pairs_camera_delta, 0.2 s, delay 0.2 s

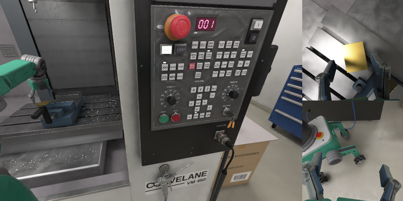R 340 806 237, -45 40 80, 89 23 39, 116. L -628 -11 767, -27 78 56, 52 -38 77, 78. Base. Head 38 26. Camera 1314, 0 -90 -44

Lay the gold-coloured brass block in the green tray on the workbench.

R: position x=+0 y=+0 z=+0 | L: position x=-6 y=+36 z=+22 rotation rx=+0.0 ry=+0.3 rz=+0.2 | base forward=+0 left=+0 turn_left=+0.0 | head pan=-0.1 tilt=+0.0
